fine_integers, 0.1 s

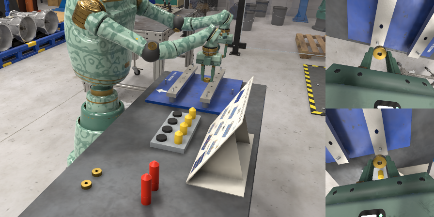R 584 -42 166, 0 0 -100, 100 0 0, 33. L 584 367 166, 0 0 -100, -100 0 0, 33. Base. Camera 816 -1493 713, -26 86 -44, 95 31 3
58362,-4249,16601,22148,22243,10,3308,58429,36668,16609,-22230,22167,54,3307,0,0,0

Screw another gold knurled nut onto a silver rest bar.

58339,-4323,16652,22151,22249,39,2303,58410,36588,16701,-22220,22156,62,0,97,1257,12
